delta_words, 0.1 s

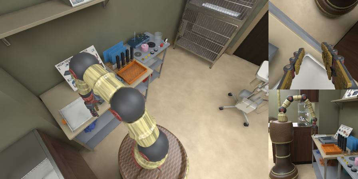R -318 991 453, 5 100 -8, -2 -8 -100, 45. Base. Camera 1075, 0 82 57, 100 0 0

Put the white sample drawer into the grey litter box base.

R left 53 near 15 tipaway 1 cw 9 tipleft 1 open 1 B500500500
